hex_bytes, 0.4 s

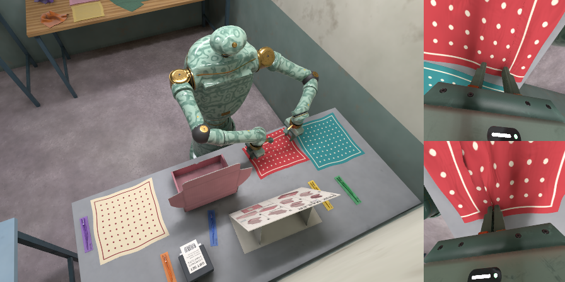R 240 1226 700, 0 100 0, 51 0 -86, 2. L 469 1214 830, -1 100 0, -48 0 88, 35. Base. Camera 2039, 1 84 55, 100 -1 0

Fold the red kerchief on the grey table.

800800800800800800FFF82E75F84E809818864A7A800800800
